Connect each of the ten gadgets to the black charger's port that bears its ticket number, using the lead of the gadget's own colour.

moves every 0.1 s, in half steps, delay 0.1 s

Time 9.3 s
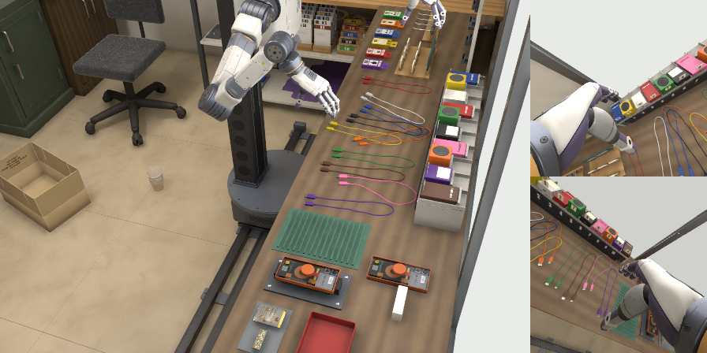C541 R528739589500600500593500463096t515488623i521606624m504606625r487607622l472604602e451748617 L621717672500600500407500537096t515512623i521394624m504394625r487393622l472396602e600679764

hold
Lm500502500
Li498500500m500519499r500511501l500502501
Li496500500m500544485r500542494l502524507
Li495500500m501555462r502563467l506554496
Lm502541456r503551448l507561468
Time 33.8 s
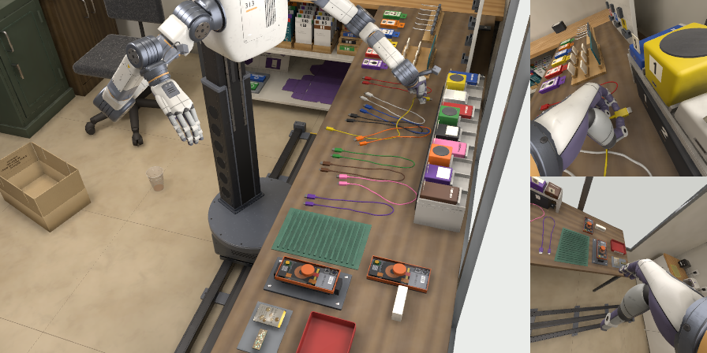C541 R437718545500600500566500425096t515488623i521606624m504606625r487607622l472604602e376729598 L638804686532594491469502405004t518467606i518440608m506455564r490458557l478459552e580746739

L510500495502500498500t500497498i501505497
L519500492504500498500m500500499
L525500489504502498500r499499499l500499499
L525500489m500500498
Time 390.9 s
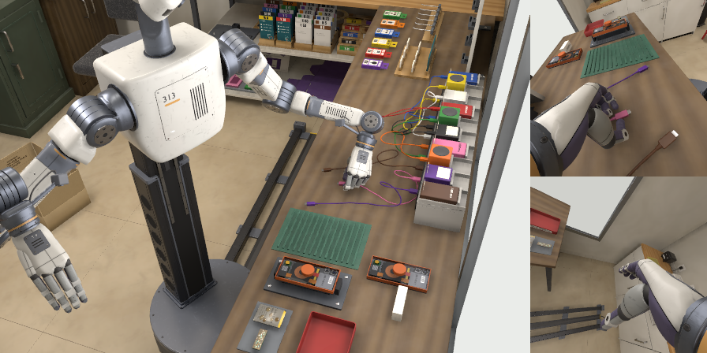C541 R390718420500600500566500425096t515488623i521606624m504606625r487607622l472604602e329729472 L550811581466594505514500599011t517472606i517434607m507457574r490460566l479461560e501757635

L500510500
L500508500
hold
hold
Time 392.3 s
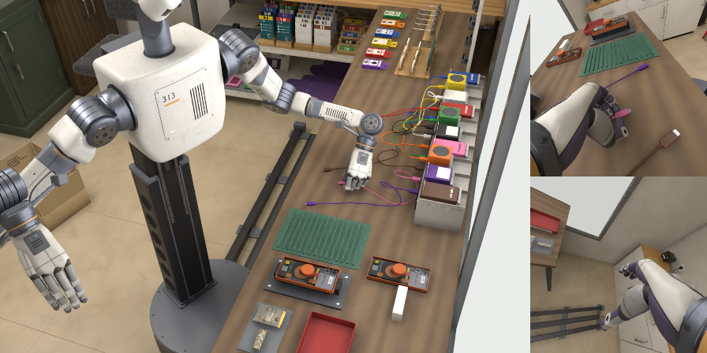C541 R390718420500600500566500425096t515488623i521606624m504606625r487607622l472604602e329729472 L550812581466594505513500599004t518468606i518442608m507457574r490460566l479461560e501757634

Lm500500497
L498504500t500493497i501507497m500500497r500500497l501500497
Lm500500497r500500497l501499498
Lt500493497m500500497l501499498
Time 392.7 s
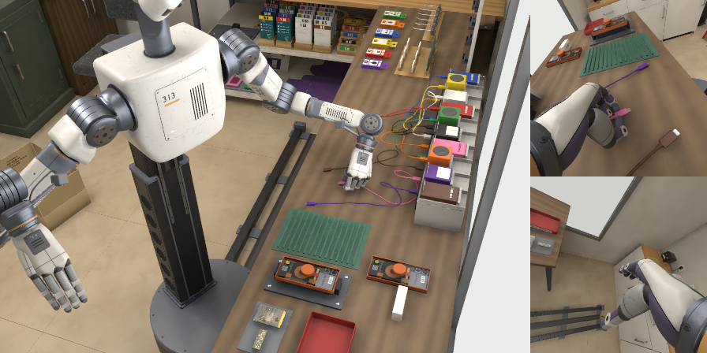C541 R390718420500600500566500425096t515488623i521606624m504606625r487607622l472604602e329729472 L550812581466594504513500599002t518466606i518442607m507457571r490460563l479461557e501757634

Lm500500497r500500497l500500498
hold
Lm500500497r500499497l500500498
hold
Lm500500497l500499498
Lm500499498r499499499
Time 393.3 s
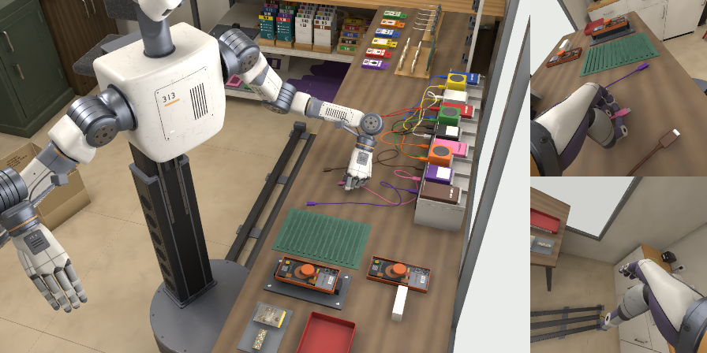C541 R390718420500600500566500425096t515488623i521606624m504606625r487607622l472604602e329729472 L550812581466594504513500599002t518466606i518442607m507457565r491459558l479460553e501757634

hold
hold
L500498500m500499499r500499499l500499499
L500492500
L500484500t499495498i501507497r500499499
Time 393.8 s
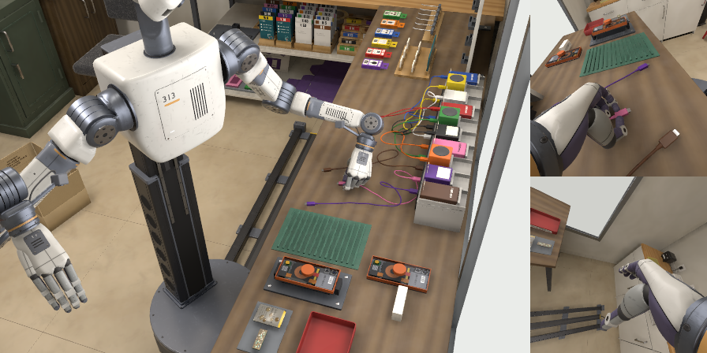C541 R390718420500600500566500425096t515488623i521606624m504606625r487607622l472604602e329729472 L550812581466594505513500599002t518466606i518442608m507455563r490458556l478459551e501757634

L500476500t499497499i501505498r500499499
L500466502500494500500t500498499i501504498m500500501r500499500
L502458502500486500500m500501501r500500501l500501501
L507446505500474500500m500501502
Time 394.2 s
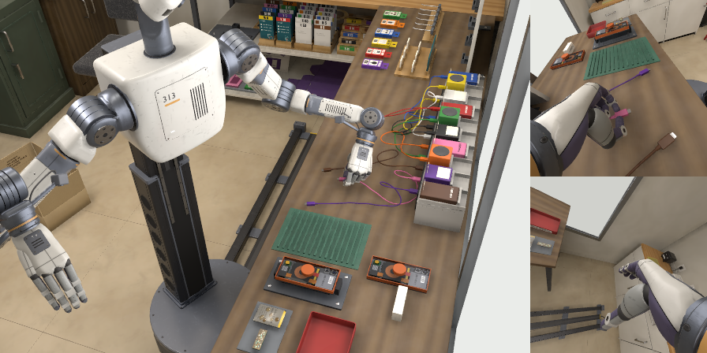C541 R390718420500600500566500425096t515488623i521606624m504606625r487607622l472604602e329729472 L551806581466594504511500599002t518466606i519442608m507455563r490457556l478458551e500756636

L513432511498460500500r500500501
L524426518498442500500
L535430525500426500500
L543442528500418500500i501505498
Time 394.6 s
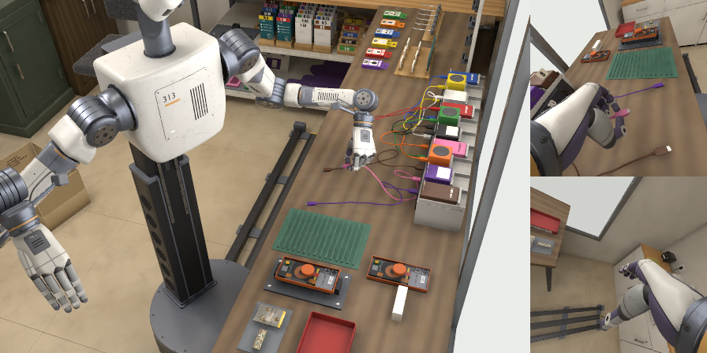C541 R390718420500600500566500425096t515488623i521606624m504606625r487607622l472604602e329729472 L554792583467594492478501597002t518466606i519442608m507456565r490457557l478459552e494756640

L547454530498414500500t500496498i501505497m500500499e444520487
L547466530498414500500i501506497r499500499l501499499e449524477
L549474527500412500500t500495497i501507496m500499498e455526470
L551480527502412500500t500494497e464528463
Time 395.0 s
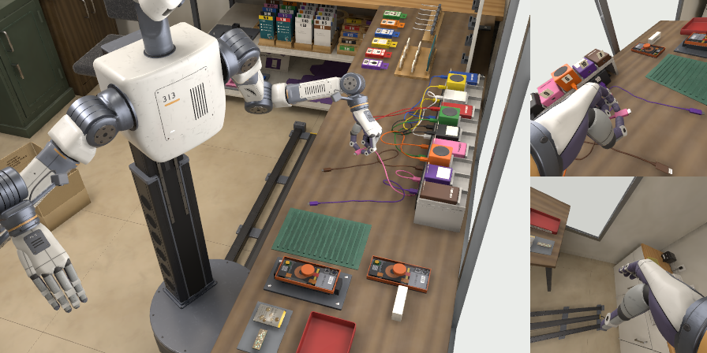C541 R390718420500600500566500425096t515488623i521606624m504606625r487607622l472604602e329729472 L564783589478594474426501567002t518466606i519442608m507456564r490457557l478459551e483759638

L553486527500414500500i501508496e473530452
L555492525500414498500e484534439
L556496523502414498500r500499499e497536426
L558500520502412500500i502508495e512536414
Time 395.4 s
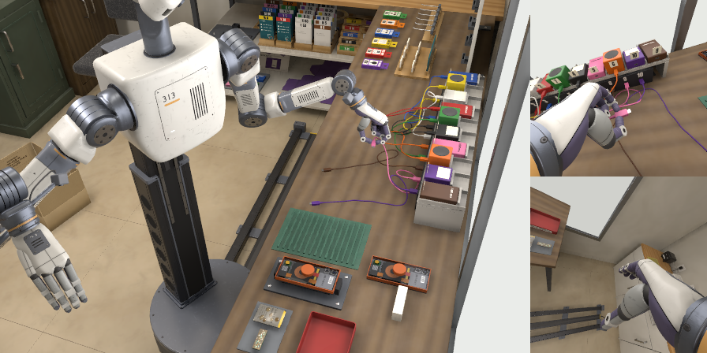C541 R390718420500600500566500425096t515488623i521606624m504606625r487607622l472604602e329729472 L576781594498594465401502511002t517466606i518442608m507455563r489457556l478458551e478765629

L560504518502414500500e525524431
L564510514502412500500e538516442
L563512512502416500500e553510445
L569516509502416500500e567508421
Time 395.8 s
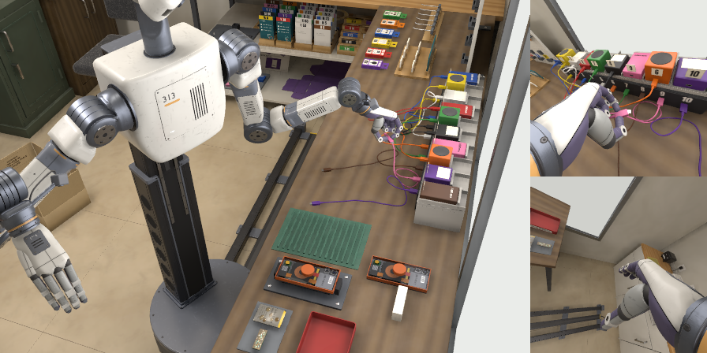C541 R390718420500600500566500425096t515488623i521606624m504606625r487607622l472604602e329729472 L589782599518594470413501451002t517466606i519442608m507455563r490457556l478458551e482770615

L571520505502420500500e573504406
L564522496504432500500
L555520491504448500500
L543516490502464500500
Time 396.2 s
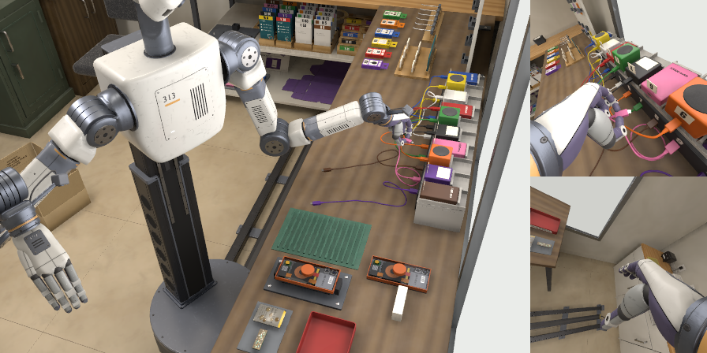C541 R390718420500600500566500425096t515488623i521606624m504606625r487607622l472604602e329729472 L603785600531594484449502414002t517466606i519442608m507455563r490457556l478458551e496771598

L531514493500476502500t501495498i500507496
L518508494t501498499i500505497
Li500504498m500500501r500501501
L500500500502500500500m500501501l500501501
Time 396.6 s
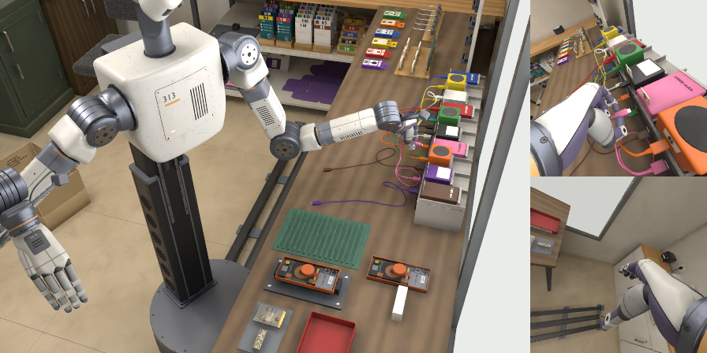C541 R390718420500600500566500425096t515488623i521606624m504606625r487607622l472604602e329729472 L609788599532594489462502407002t518466606i518442608m507455563r490457556l478458551e504769590

Lm500501502
Lr500500501
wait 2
L510500495500498496500i501505497
L519500490501496494500t500497499m500499499r500500499
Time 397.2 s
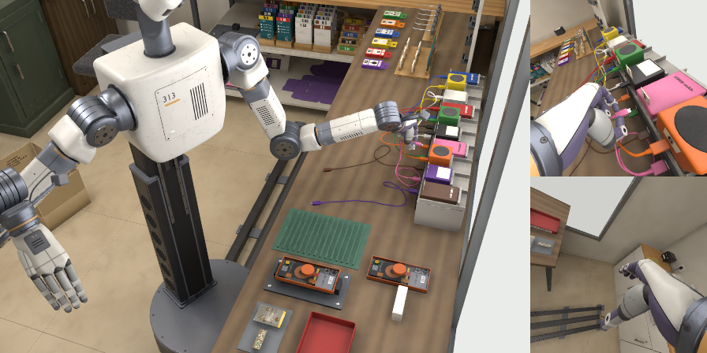C541 R390718420500600500566500425096t515488623i521606624m504606625r487607622l472604602e329729472 L609788599532594490462503407002t518466606i518442608m507456565r490458557l478459552e504769590

L523500488501496494500l500499499
L523500490502496496500m500499498r500499499
L519500492502496498500t500496498
L514498497
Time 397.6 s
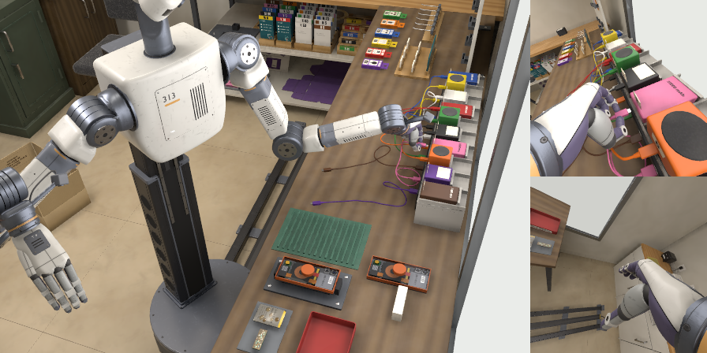C541 R390718420500600500566500425096t515488623i521606624m504606625r487607622l472604602e329729472 L613788597536593491465505406003t518466606i518442608m507455564r490457557l478458551e507768588

L508500499
L506500497
L506500497
L506500497
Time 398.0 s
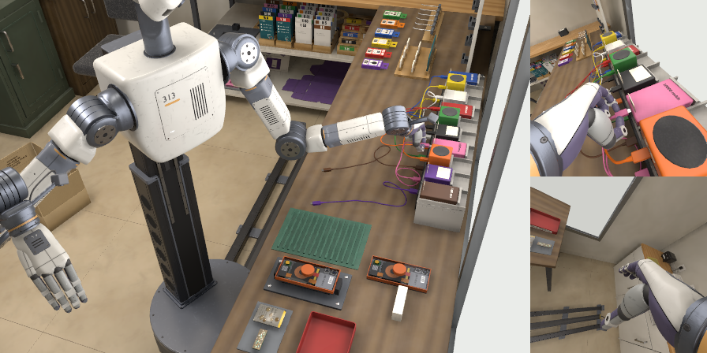C541 R390718420500600500566500425096t515488623i521606624m504606625r487607622l472604602e329729472 L615788597536593492466506406003t518466606i518442608m507455563r490457556l478458551e509767587

L506500497t500495498i501506496
L506500497i502507496
L506500497t501493497i502508495
Lt502492497i502509495
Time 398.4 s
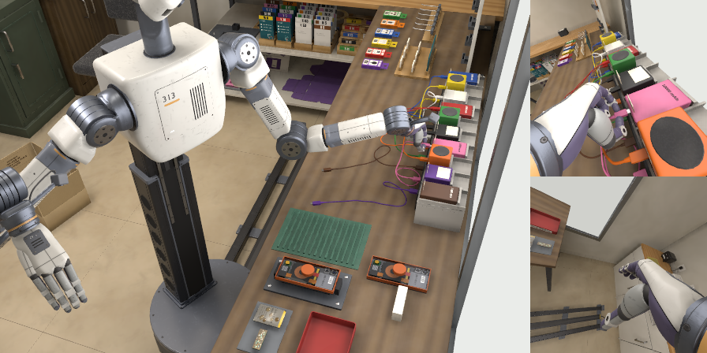C541 R390718420500600500566500425096t515488623i521606624m504606625r487607622l472604602e329729472 L616787596537593492466506406003t517466606i518442608m507455563r490457556l478458551e509766587

Lt502491496i501510494
Li501511494r500500499
hold
hold
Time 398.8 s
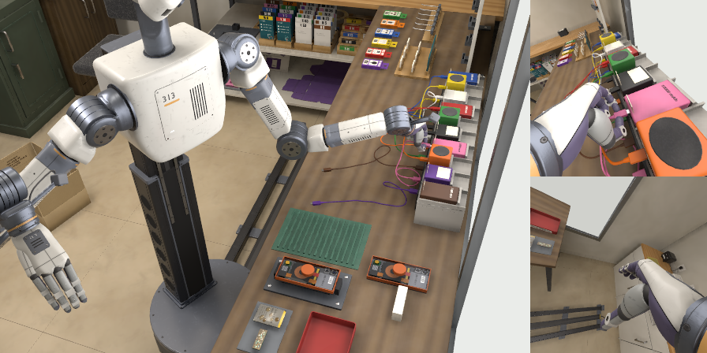C541 R390718420500600500566500425096t515488623i521606624m504606625r487607622l472604602e329729472 L616787596537593492466506406002t517466606i518442608m507455563r490457556l478458551e510766587

hold
hold
L502502498496498500500
L502502498492496501500t503484491i503516489m500501501r500500501
L502502498490494503500t504478486i505521484
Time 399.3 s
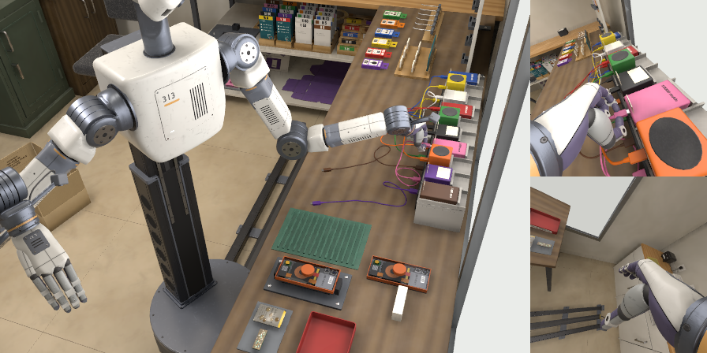C541 R390718420500600500566500425096t515488623i521606624m504606625r487607622l472604602e329729472 L616787596537593492467505406002t517466606i518442608m507455563r490457556l478458551e510766587

L504502498490494503500
L506502497494494503500t504477485i505523483m500500499
L506502497498496500500r500500499
L508502497498498500500
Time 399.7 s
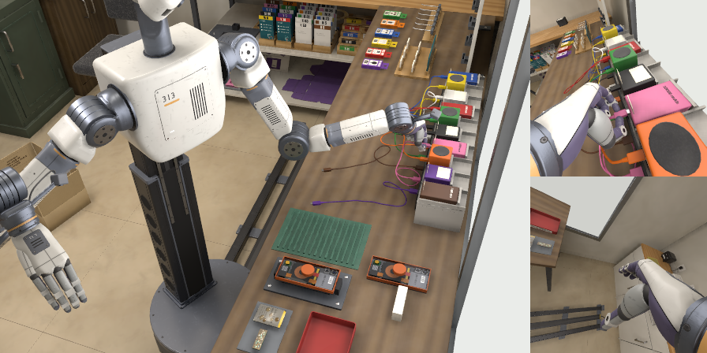C541 R390718420500600500566500425096t515488623i521606624m504606625r487607622l472604602e329729472 L616787596536593488471499404002t517466606i519442608m507456563r490457557l478458551e511765585

L510502497496498500500
L512502497496498502500
L512502495496498502500
L513502493494498503500
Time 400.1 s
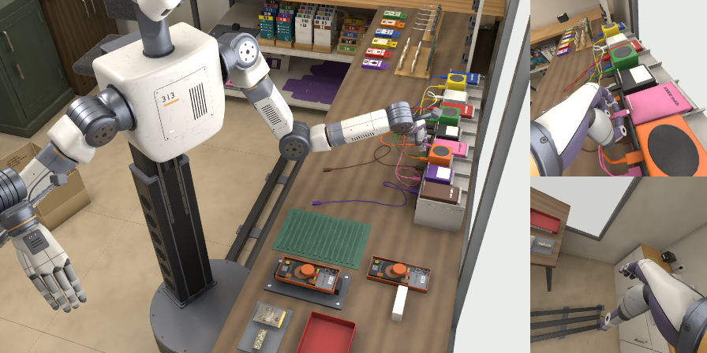C541 R389718420500600500566500425096t515488623i521606624m504606625r487607622l472604602e329729472 L616787596535593486472497404002t517466606i518443608m507455563r490457556l478458551e512765584

L515502492494498503500
L515502492494498503500
L517500492
L517500492496498500500
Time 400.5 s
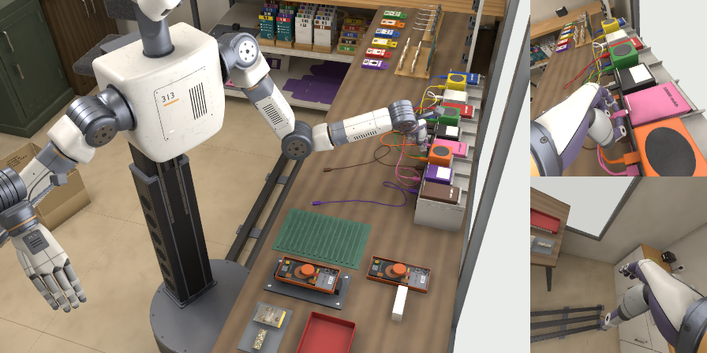C541 R389718420500600500566500425096t515488623i521606624m504606625r487607622l472604602e329729472 L617788595534593484474493404001t516465606i518443608m507455563r490457556l478458551e514764583

L517500490498498500500
hold
hold
Lt508479487
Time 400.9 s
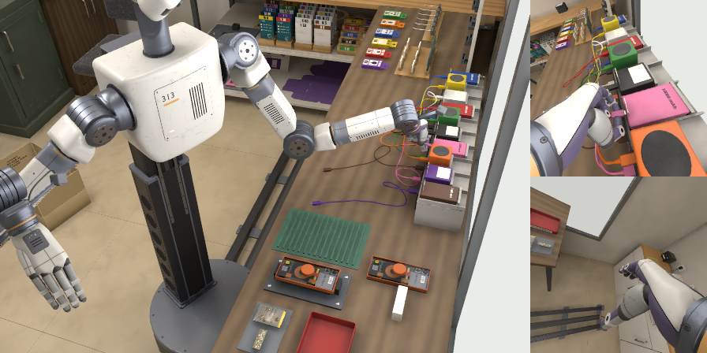C541 R389718420500600500566500425096t515488623i521606624m504606625r487607622l472604602e329729472 L618788595534593483476491403000t514464605i518442608m507455563r490457556l478458551e515763583

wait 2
L511498491498498500500
L513498489498496500500
L513498489498496500500
L513498489498496500500t506479486
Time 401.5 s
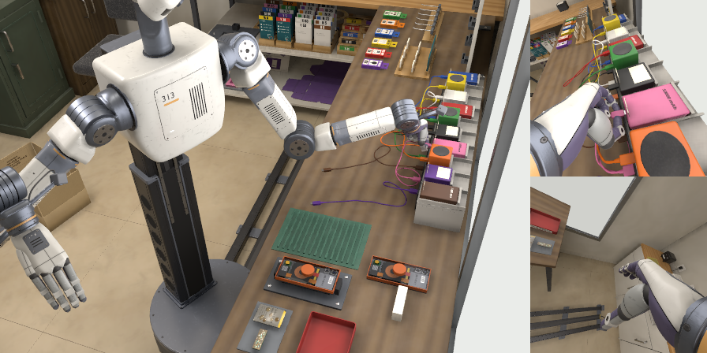C541 R389718420500600500566500425096t515488623i521606624m504606625r487607622l472604602e329729472 L618788595534593483478490403000t514464605i518442608m507455563r490457556l478458551e515763582

L515500488500498498500
L517500488504500498500
L517498488498502500500
L517498488492502503500
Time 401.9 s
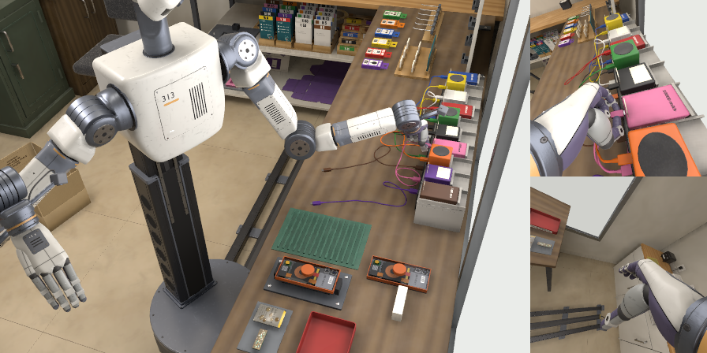C541 R389718420500600500566500425096t515488623i521606624m504606625r487607622l472604602e329729472 L618788595534593484480491402000t513464604i518442608m507455563r490457556l478458551e516763581

hold
L517498488502502498500
hold
hold
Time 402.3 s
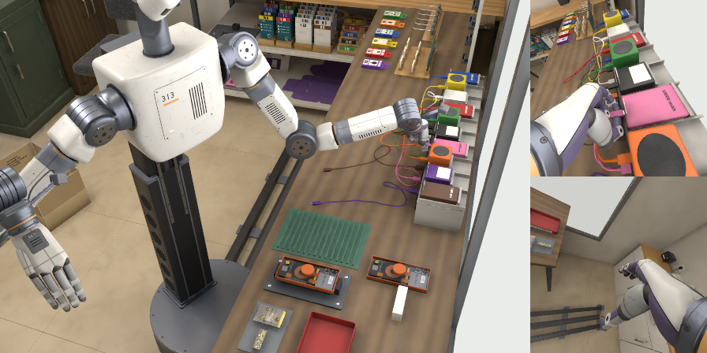C541 R389718420500600500566499425096t515488623i521606624m504606625r487607622l472604602e329729472 L618788594533593482480488403000t513463604i518442608m507455563r490457556l478458551e516762581

L517498488500498498500
L513500489500496500500
L511498487500496500500
L513498487500498500500
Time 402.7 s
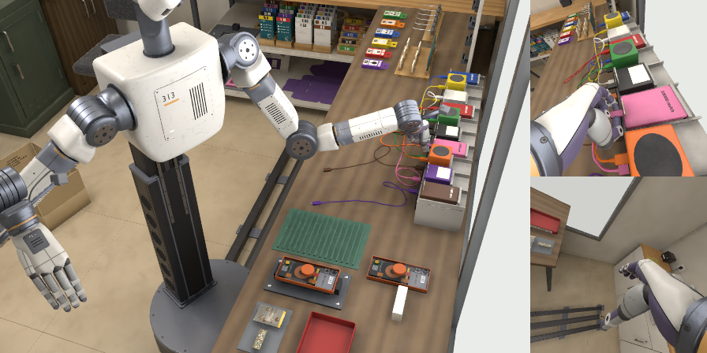C541 R389718420500600500566500425096t515488623i521606624m504606625r487607622l472604602e329729472 L619788594534592483482489402000t512463604i518442608m507455563r490457556l478458551e517762580

L513498487502498498500
L515498488504500498500
L515498486500502500500
L517498486492502503500
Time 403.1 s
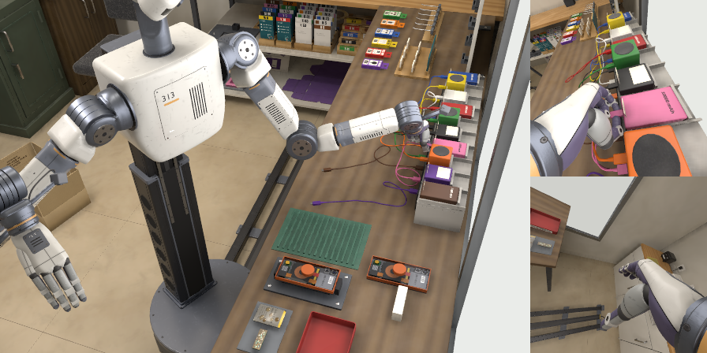C541 R389718420500600500566499425096t515488623i521606624m504606625r487607622l472604602e329729472 L619788594535592485484490402000t512463604i518442608m507455563r490457556l478458551e517762580

L517498486494500501500
L517498486502502498500
L517498486
hold
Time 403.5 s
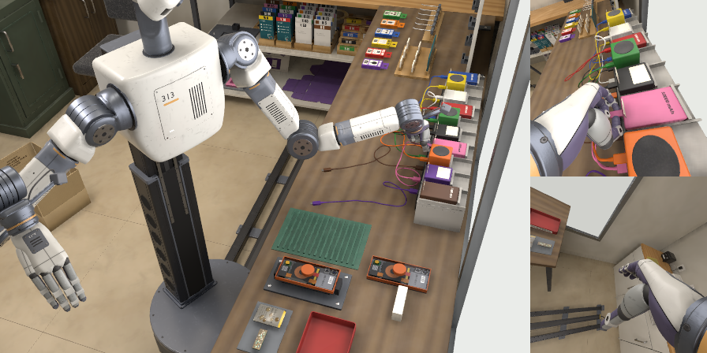C541 R389718420500600500566499425096t515488623i521606624m504606625r487607622l472604602e329729472 L619788594534592483484488402000t512463604i518442608m507455563r490457556l478458551e517761580

hold
L507498491t505489495i503513493
L497498494t500499500i500501500e495504507
L497500494t500502500i500498500
